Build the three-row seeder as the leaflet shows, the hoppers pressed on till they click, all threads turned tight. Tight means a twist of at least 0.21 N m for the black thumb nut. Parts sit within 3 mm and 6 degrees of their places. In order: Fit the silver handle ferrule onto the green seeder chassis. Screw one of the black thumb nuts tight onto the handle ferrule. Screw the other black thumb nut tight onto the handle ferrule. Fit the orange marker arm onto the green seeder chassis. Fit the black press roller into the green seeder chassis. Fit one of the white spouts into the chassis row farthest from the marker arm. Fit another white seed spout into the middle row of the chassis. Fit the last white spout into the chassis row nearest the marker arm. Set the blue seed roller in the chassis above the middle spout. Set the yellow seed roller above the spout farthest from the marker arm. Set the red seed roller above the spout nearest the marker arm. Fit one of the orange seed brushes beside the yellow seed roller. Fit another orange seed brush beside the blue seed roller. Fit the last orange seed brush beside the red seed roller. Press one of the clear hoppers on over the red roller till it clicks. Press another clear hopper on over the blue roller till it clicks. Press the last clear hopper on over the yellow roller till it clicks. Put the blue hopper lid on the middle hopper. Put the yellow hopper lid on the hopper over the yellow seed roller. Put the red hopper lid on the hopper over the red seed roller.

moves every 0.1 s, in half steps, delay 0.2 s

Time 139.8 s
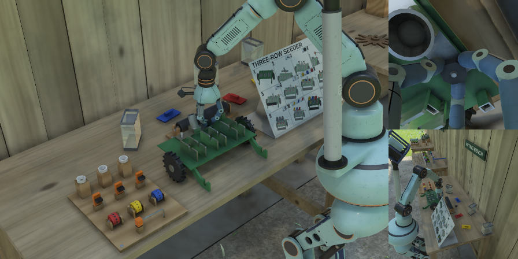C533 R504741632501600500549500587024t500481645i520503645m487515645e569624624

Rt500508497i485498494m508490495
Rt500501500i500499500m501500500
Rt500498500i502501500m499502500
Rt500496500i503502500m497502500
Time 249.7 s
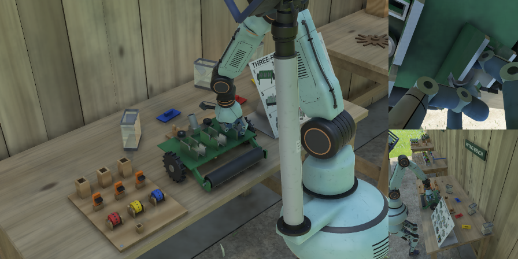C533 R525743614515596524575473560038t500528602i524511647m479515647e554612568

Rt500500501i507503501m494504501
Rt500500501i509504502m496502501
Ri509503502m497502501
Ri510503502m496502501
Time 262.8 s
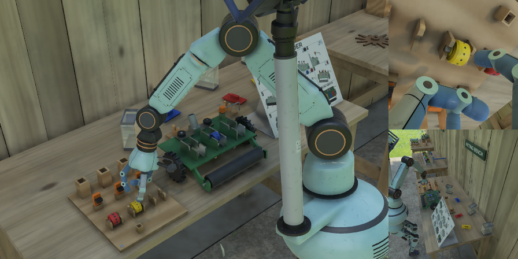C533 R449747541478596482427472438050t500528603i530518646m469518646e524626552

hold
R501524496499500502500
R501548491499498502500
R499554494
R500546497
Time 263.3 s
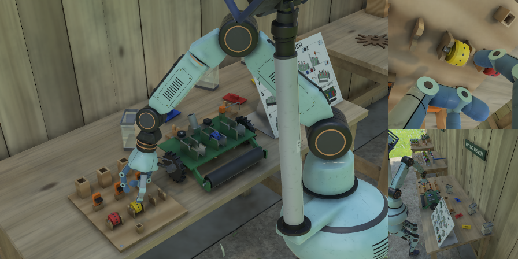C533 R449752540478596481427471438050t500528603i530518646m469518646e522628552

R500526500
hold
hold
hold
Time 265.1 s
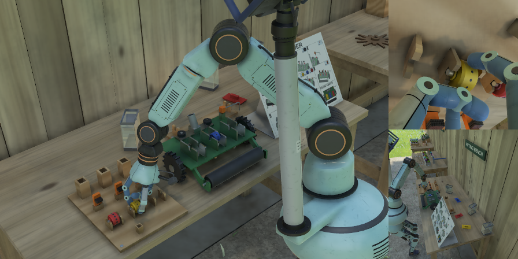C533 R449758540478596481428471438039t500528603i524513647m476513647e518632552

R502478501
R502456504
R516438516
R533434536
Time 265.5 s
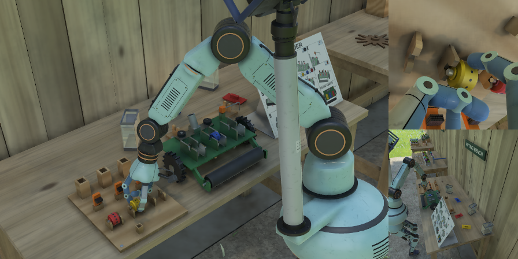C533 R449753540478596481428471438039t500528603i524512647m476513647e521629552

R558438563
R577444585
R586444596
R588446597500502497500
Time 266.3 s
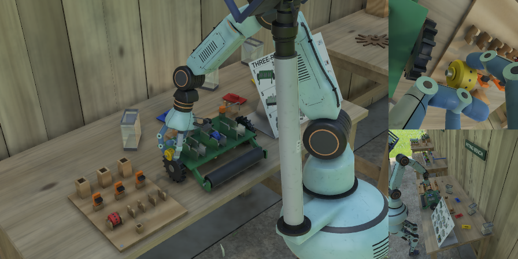C533 R481729574477595480427470439039t500528603i524512647m476513647e553610560

R562516569
R534540539
R513534517
R504512505
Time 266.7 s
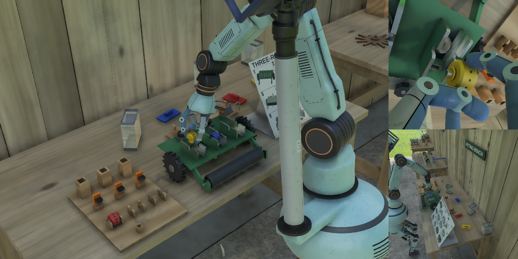C533 R494731589477595480427470439039t500528603i523512646m476513647e557610564

hold
hold
R500504497500506500500
R498508496499510502500
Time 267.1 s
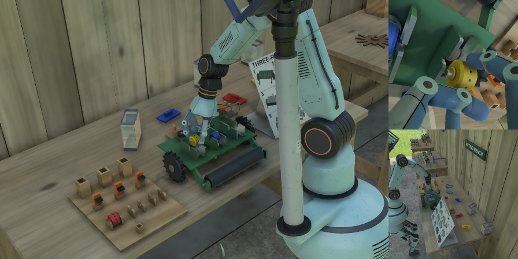C533 R495732589478596481427471439039t500528603i523512646m476513647e557610565

R500510497
R500508500
R500512500
R500518500
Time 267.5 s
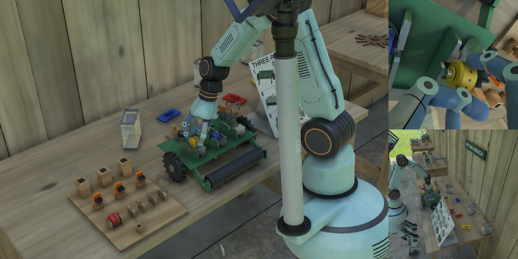C533 R495734589476595481425470442039t500528603i523512646m476513647e556611565

R500524500
R500528500
R500518500
hold
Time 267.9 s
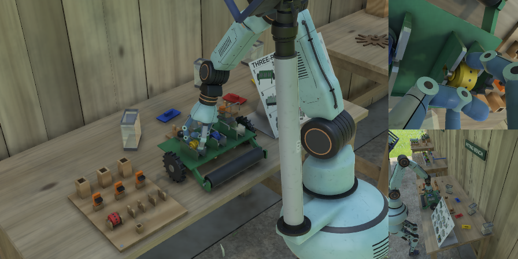C533 R495739589476595481425470442039t500528603i523512646m476513647e553612568

hold
Ri504502500m496503500
R500502500i503502499m496502499
Ri503502499
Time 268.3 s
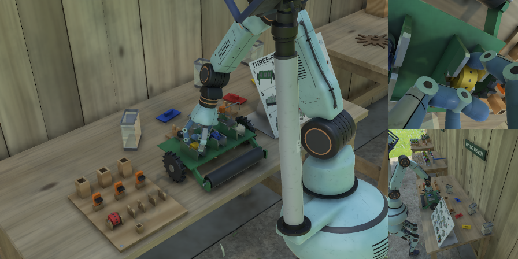C533 R495740589476595481425470442040t500528603i524512646m475514647e553613568

Ri504503500m495503500
Ri506504501
Ri504504501m497502501
hold
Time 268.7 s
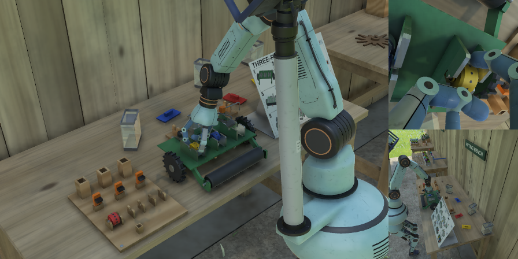C533 R495740589476595481425470442048t500528603i529515646m470517646e553613568

Rm499501500
Rm499502500
hold
Rm500501500
Rm500499500
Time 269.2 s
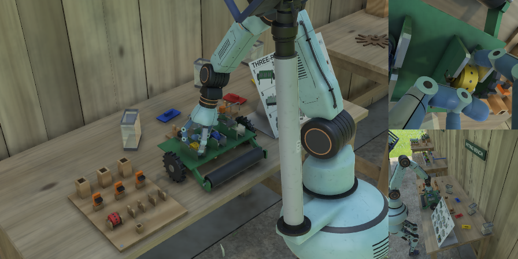C533 R495740589476595481425470442051t500528603i531518647m469519647e553613568

R500494500
R498466499
R491442491
R470454469
R446482444
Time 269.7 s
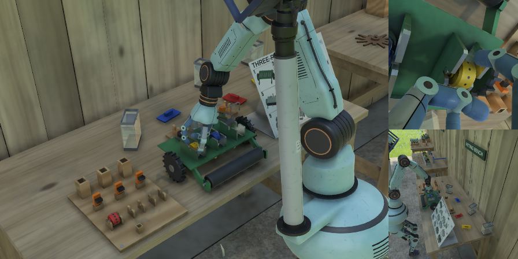C533 R494735589476595481425470442051t500528603i531518647m469518647e556610565

R425504427500498500500
R417518416
R414524414500498500500
R412526410
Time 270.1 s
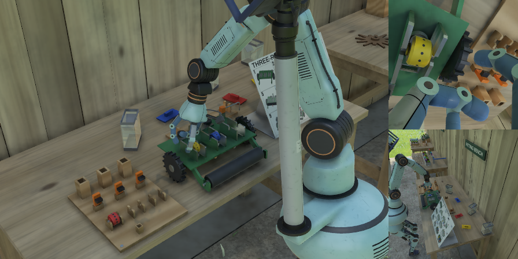C533 R481732576477596482425471441051t500528603i531518647m469518647e550612561

R412528410499498502500
R412528413
R414528414
R414530411499498502500
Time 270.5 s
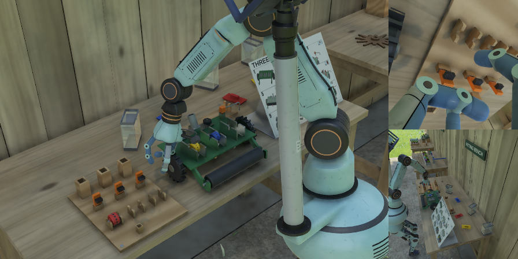C533 R460738554478596482425471440051t500528603i531518647m469518647e535618557

R412530410
R414528414
R430524430499498502500
R447518447
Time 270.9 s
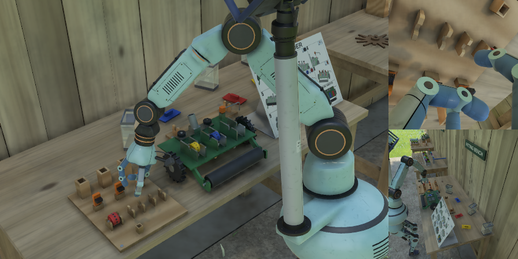C533 R443744537478596482426471439051t500528603i531518647m469518647e521629549

R471510472
R490504490
R500500500
hold
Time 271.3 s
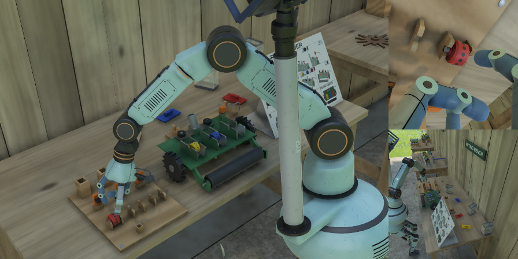C533 R434747528478596481426471439051t500528603i531518647m469518647e515634545

hold
hold
R501524496503498500500
R500546493503496500500
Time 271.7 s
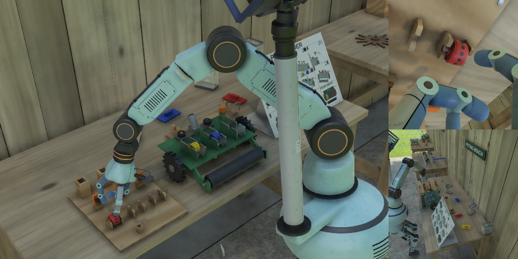C533 R434747528478596481427471439051t500528603i531518647m469518647e515634546

R501552496
R500546500
R500526500
hold
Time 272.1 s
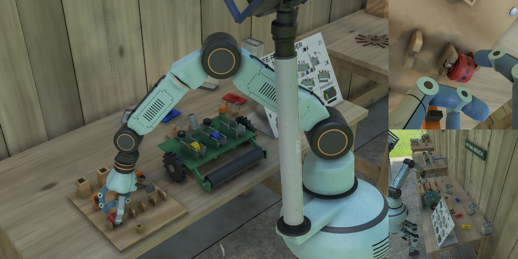C533 R434757527478596482428472437051t500528603i531518647m469518647e511639545

hold
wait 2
Ri495497501m505498501
hold
Ri495497500m505497500
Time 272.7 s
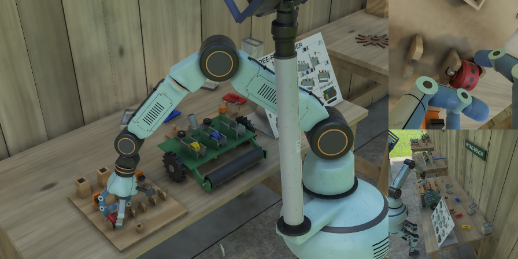C533 R434758527478596482428472437050t500528603i531518647m469518647e511639545

Ri495497499m505497499
hold
hold
Ri495497499m503498500
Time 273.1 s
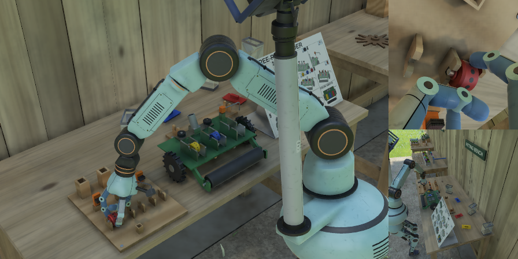C533 R434758527478596482428472437042t500528603i525514647m475515647e511639545

Ri494497499m505497500
Ri493497498m506497499
Ri492497498m507497499
Ri492497497m508498497
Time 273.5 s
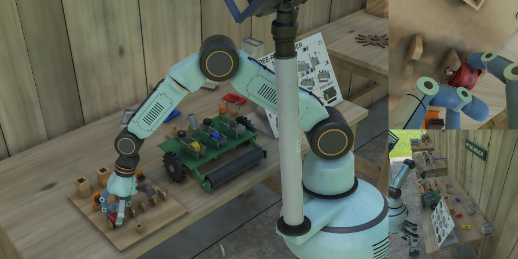C533 R434758527478596482428471437040t500528603i524513647m476513647e511639545

hold
R500498503
R502478501
R503456502
R513442512
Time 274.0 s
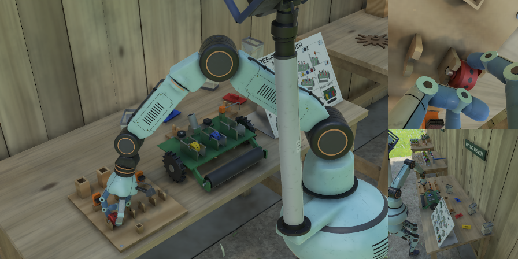C533 R434756527478596482428472437039t500528603i524513647m476513647e511638545

R526442526
R552448552
R576460576
R588464587
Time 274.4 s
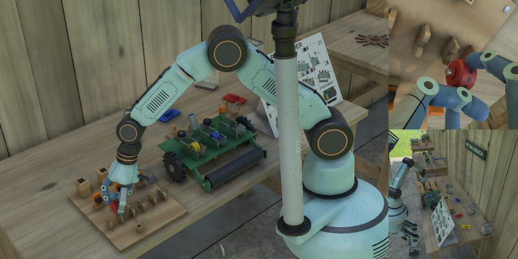C533 R438745531478596482428471437039t500528603i524512647m476512647e520629548

R590466587
R591466590
R589468588
R591466590
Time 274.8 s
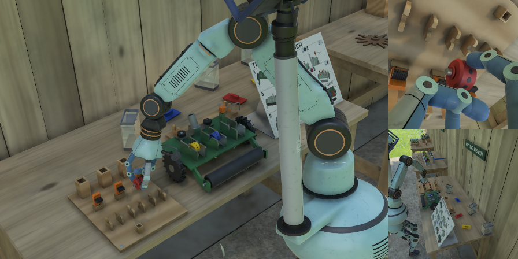C533 R457737550477596481428471437039t500528603i524512646m476512647e537617556

R589466588
R591466590
R589468588
R589472588
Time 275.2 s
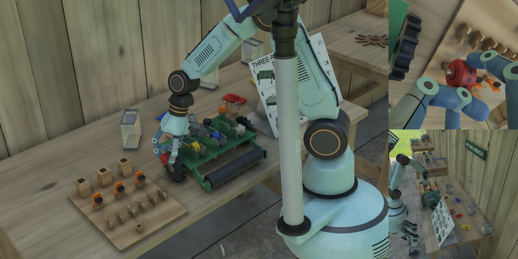C533 R477730569477595481428470438039t500528603i524512646m476512647e553610560

R592478591
R592488591
R595496595
R596500593
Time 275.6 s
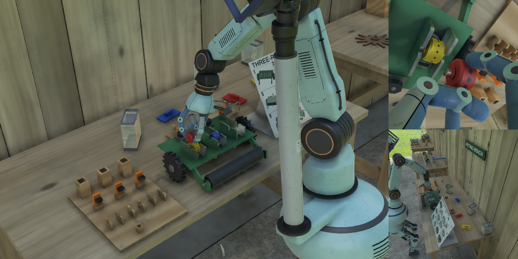C533 R497724588477595481428470438038t500528603i524512646m476512647e564607560

R592504591501500496500
R593510591
R583518584
R559534559
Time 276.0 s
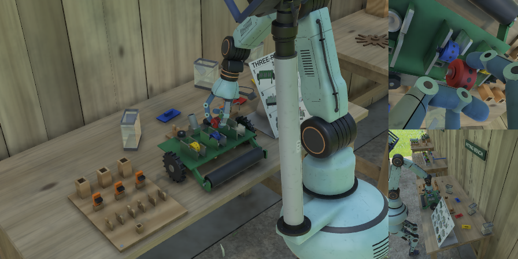C533 R518724607478595480428470438039t500528603i524512646m476512647e567608566

R531544532
R512532514
hold
hold
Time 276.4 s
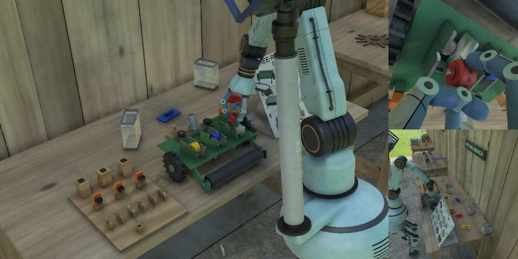C533 R529731618478596480428470438038t500528603i524512646m476512647e566611574

hold
R500504497500504500500
R498510496500506500500
R498510496500504500500
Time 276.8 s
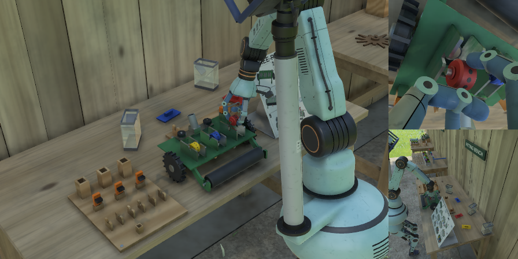C533 R529732618478596481427471438039t500528603i524512646m476512647e566611574

R498508499
R500512500
R500518500
R500524500
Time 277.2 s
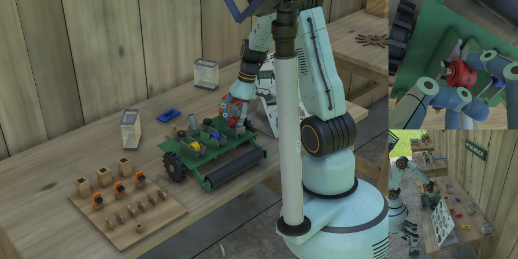C533 R528734618478596481426471440039t500528603i524512646m476512647e565612575

R500526500
R500518500
hold
hold
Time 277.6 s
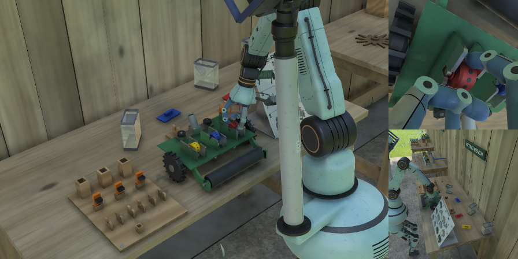C533 R528739618478596481426471440038t500528603i524512646m476512647e564613578

Ri505503500m495503500
Ri504502499m496502499
hold
Ri505503500m495503500
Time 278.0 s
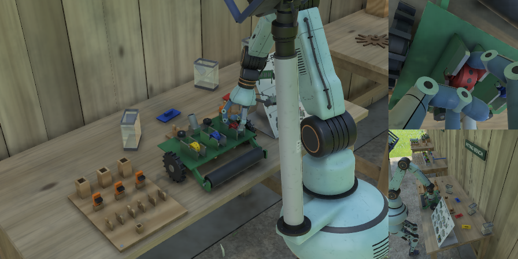C533 R528740618478596481426471440042t500528603i526513646m474514646e564613578

Ri505504501m495504501
Ri503504501m497503501
hold
hold
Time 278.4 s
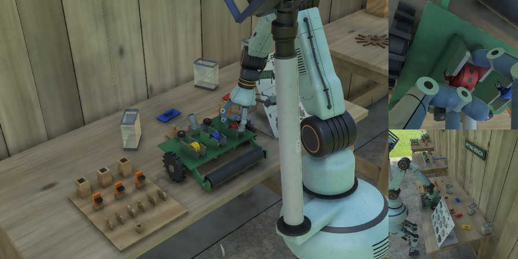C533 R528740618478596481426471440050t500528603i531517646m469517647e564613578

hold
R498462499500502500500
R492430494498506499500i500502501
R463438473499520494500
R429464454498538489500i500501500
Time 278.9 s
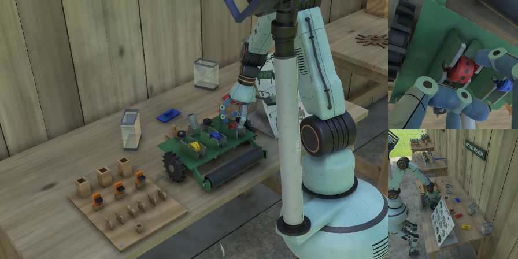C533 R528732617478596482424471441051t500528603i531518647m469518647e566610573

R404484439497552488500i500499500
R389494428495562487500
R384498425498566486500i500499500
R384500425499566487500
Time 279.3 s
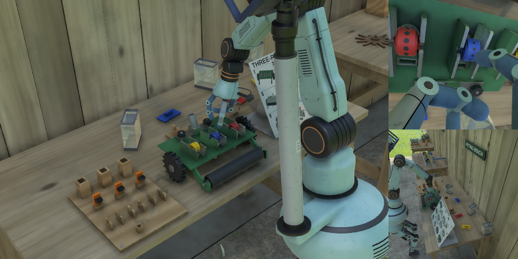C533 R509727605482598488406479473051t500528603i531518647m469518647e563608565

R384504425500566490500
R383508423499566492500
R384518425500566493500
R386528426502566494500
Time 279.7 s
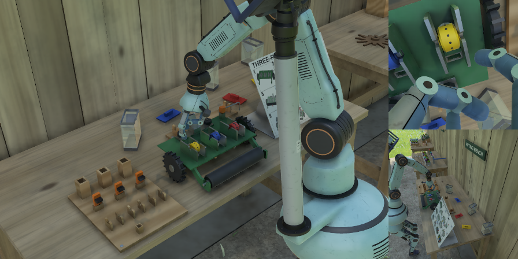C533 R483728589488599496403489522051t500528603i531518647m469518647e552611562

R387536427503564495500
R392542430503562495500
R410540440504552498500
R431534456503540500500
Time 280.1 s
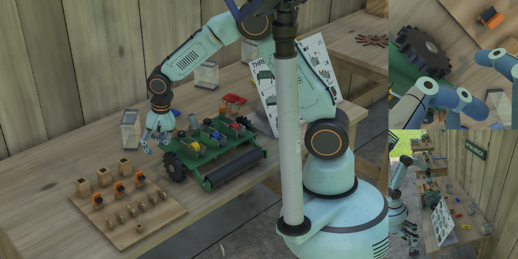C533 R459734574494600504424493564051t500528603i531518647m469518647e532621558

R465520477502522501500
hold
R500500500499502502500
hold
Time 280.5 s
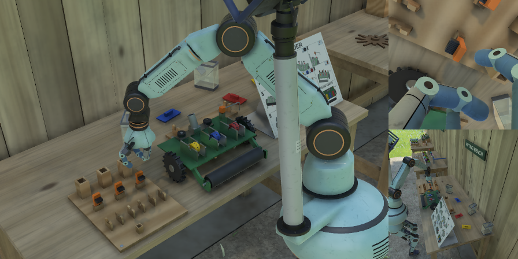C533 R450739568495600507437491578051t500528603i531518647m469518647e523627556

R500504500
R497522498500496500500
R495542494497494500500
R496548495
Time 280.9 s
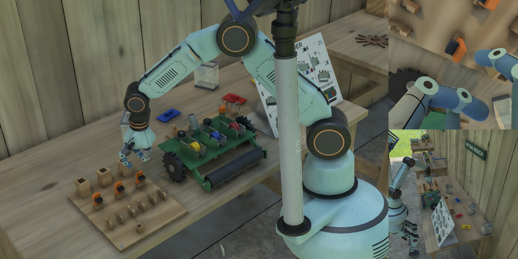C533 R449742567495600507436492577051t500528603i531518647m469518647e522628556

R498544499
R500526500
hold
hold
